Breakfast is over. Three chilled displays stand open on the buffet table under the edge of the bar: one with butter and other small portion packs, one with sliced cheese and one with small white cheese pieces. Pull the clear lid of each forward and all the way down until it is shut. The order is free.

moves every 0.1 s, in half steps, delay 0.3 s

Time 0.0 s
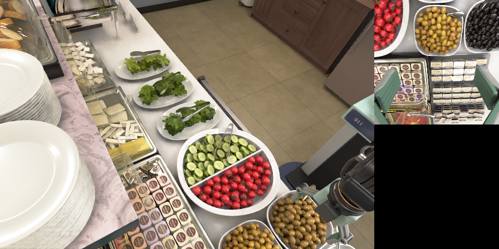C552 R589637292500600500552500414096e607587307

hold
R492508508499500503500
R482520518498500505500
R464540534495500509500
R449556549492500512500
R435570562491500515500
R428576571490500517500
R425582574489500520500
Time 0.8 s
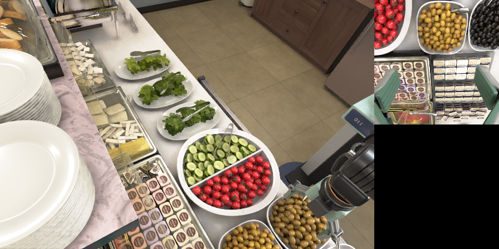C552 R584642297496600498552500414096e605592313

R423582575489500520500
R423584575489500520500
R421582576489500520500
R421584576489500520500
R423584575489500520500
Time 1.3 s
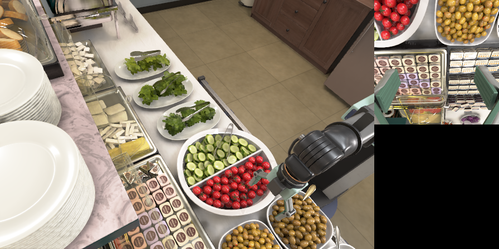C552 R568660313483598489552500414096e599608331

R423582575489500520500
R423582575489500520500
R425580574489500520500
R429578570491502519500
R438566560492502516500
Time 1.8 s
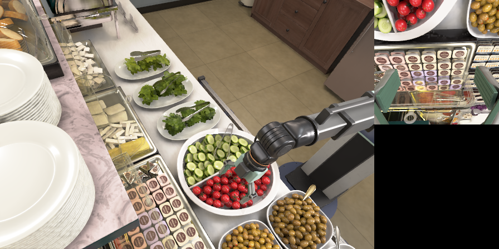C552 R551678329469593481552500415096e591626349

R449554549493500514500
R466536533495500509500
R482520518
R494506507
hold
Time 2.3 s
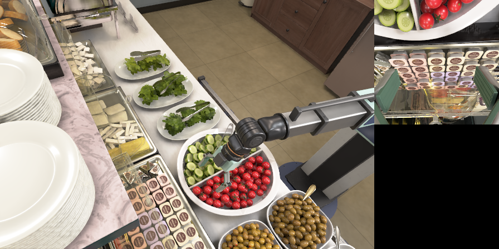C552 R538691341459588475552500414096e585640362

hold
R485492491500500500497
R467482479502500499492
R444470465503500497500
R427462454503500497488
R413456447502500495500
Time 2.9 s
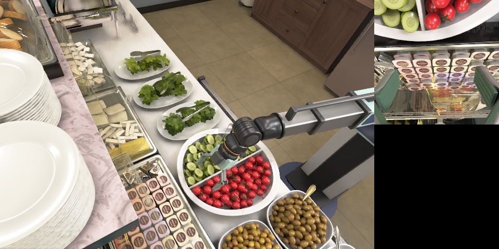C552 R536692341459588475552500414096e583640362

R405450442502500495494
R401448439502500495500
R404450440502500495497
R411458446503500497500
R422470452503500497500
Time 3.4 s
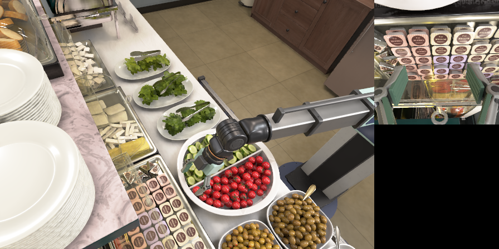C552 R519683331462589477552500414075e563631351

R428484456
R433494458
R442500465
R454502473
R472502485
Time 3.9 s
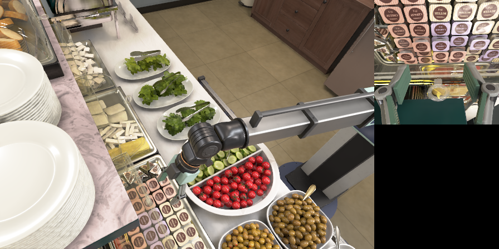C552 R501676320464591479552500414071e544625340

hold
hold
hold
R493500494500500500484
R485500489500500500460
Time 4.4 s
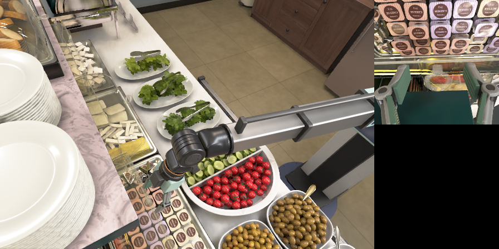C552 R494676316464591478552500414071e538625336

R485500489
hold
hold
hold
hold
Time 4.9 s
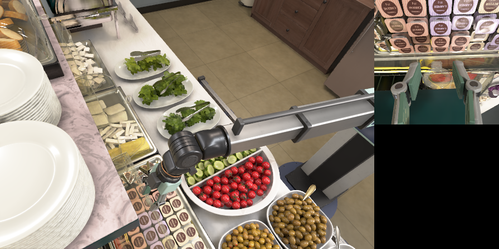C552 R492676314464591478552500414037e536625335

R503500501500500500492
R517502510
R534504520
R561512538
R580522547
R589538554
R592552555
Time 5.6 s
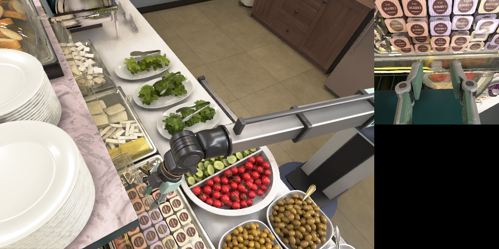C552 R495676316463590478551500414038e541626338

R589568554
R581580549
R570592543
R560598536
R546598527
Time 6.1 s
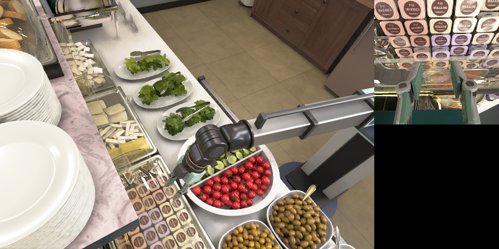C552 R513684327462590478551500414038e559635348

R532592519
R521578513
R512566508
R506550504
R503536501
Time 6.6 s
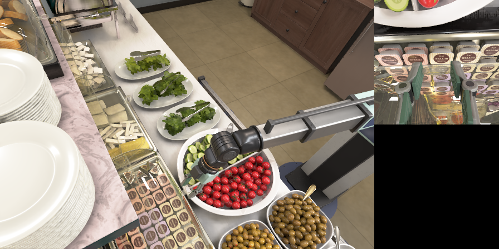C552 R524702334463590478551500414038e569650354

R500524500
R499518498
R497516499
R497514499
R497514499
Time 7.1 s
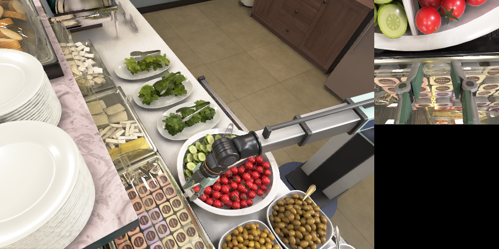C552 R526710335462590478551500414038e571656355

R497512499
R497512499
R497512499
R497514499
R497514499
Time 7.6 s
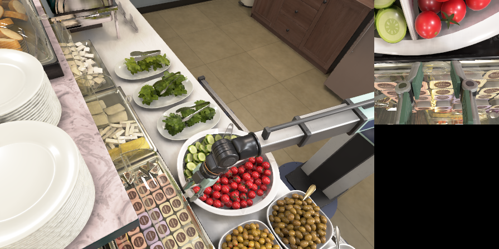C552 R526712335462590478551500414038e571657355

R497514499
R497512497
R497512497
hold
hold
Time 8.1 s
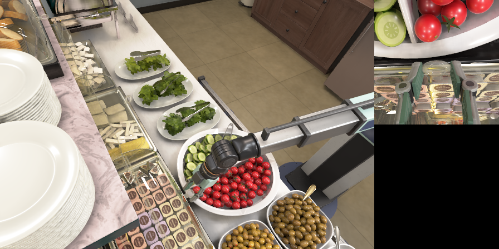C552 R526713335462590478551500414037e571658355

R497506499501500497510
R500502500501500497524
R500500500
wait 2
R501498502502500499534
R509484505
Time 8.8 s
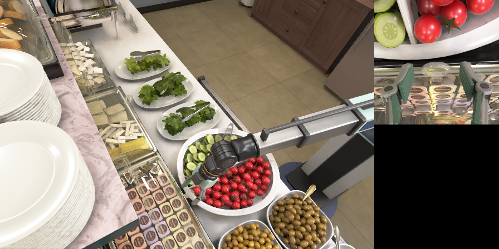C552 R526713335463590478551500414062e570658355

R517470510500500500500
R528450516
R538436523499500503500
R543428526496500506500
R543426526495500509500
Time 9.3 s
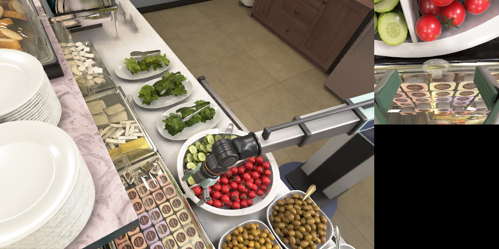C552 R528710336464591478551500414096e573654356

R535434522495500509500
R527448517496500506500
R517468510
hold
hold
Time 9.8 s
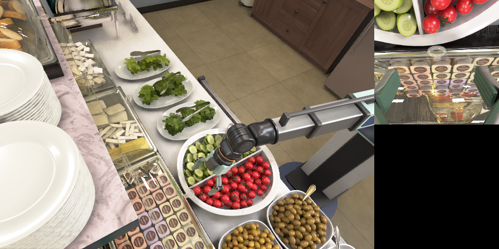C552 R536695341459588476551500414096e584642362

hold
hold
B500498500
B500492500
B500483500
B500473500
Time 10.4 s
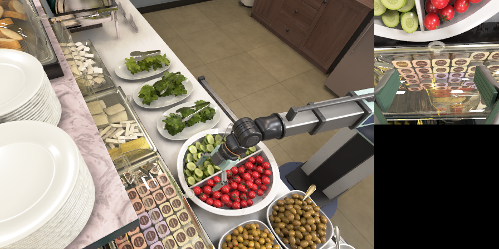C552 R537692342459588475551500414096e585641363

B500464500
B500457500
B500450500
B500444500
B500439500
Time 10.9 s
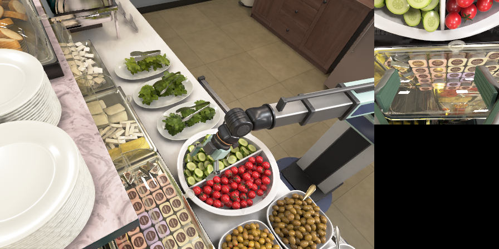C552 R529692355459588475551500414096e577641376

B500435500
B500433500
B500432500
B499431500
B499432500
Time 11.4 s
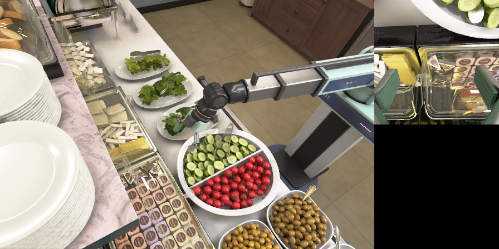C552 R512692384459588475551500414096e559641405

B500434500
B500438500
B500443500
B500448500
B500455500
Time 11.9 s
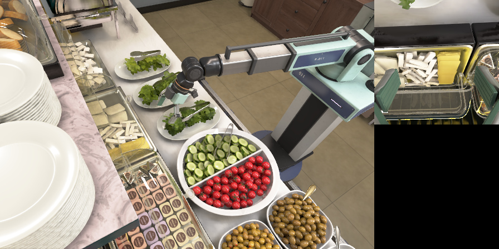C552 R493692416459588475551500414096e541641437

B500462500
B500471500
B500479500
B500488500
hold
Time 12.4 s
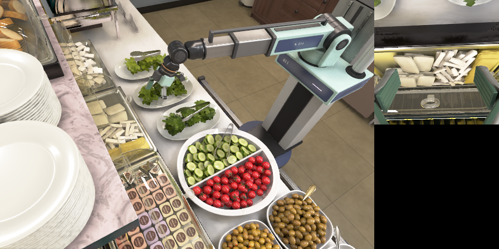C552 R481692436459588475551500414096e529641457

hold
R489494489501500497493 B500500500
R475486480503500497481
R458478466504500494500
R448474457506500493484
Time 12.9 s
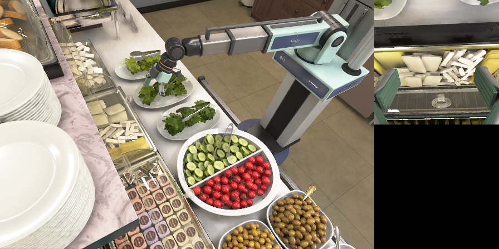C552 R479692438459588475551500414096e527641459

R442478453503500492500
R439484456502500495500
R440492460
R442498463502500499500
R450502469
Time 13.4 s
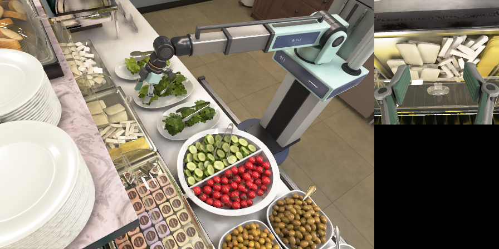C552 R468688430463590478551500414072e513636450

R461502475
R479502485
hold
R497500499
hold
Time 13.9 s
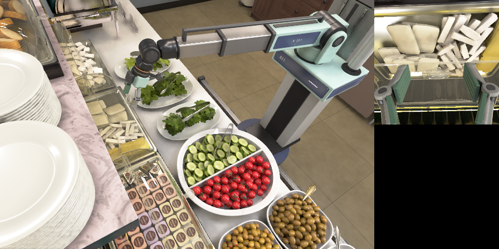C552 R459688423464591479551500414072e503636444

hold
R500500500500500500460
R500500500500500500460
R500500500500500500460
hold
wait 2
